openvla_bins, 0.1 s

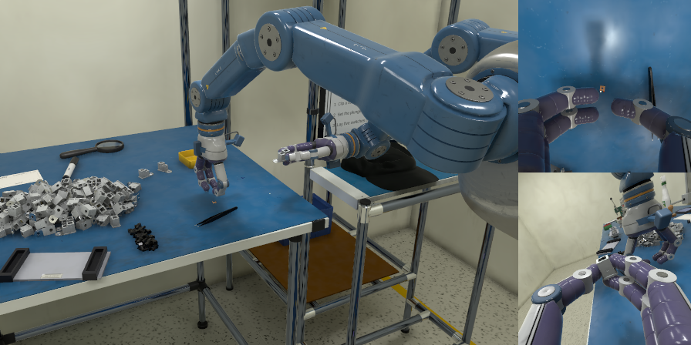R 67 -36 1172, -88 18 -43, -45 -6 89, 2, tips 0 -11 145, 12 13 148, -12 5 144. L -107 47 1225, 0 92 39, 50 34 -79, 12, tips 0 15 130, 12 -14 130, -12 -13 130. Camera 564, 1 -92 -40

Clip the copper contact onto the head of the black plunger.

128 128 128 128 128 128 0 128 128 128 128 128 128 128 128 128 128 129 128 129 128 128 24 128 128 128 128 128 128 128 128 128
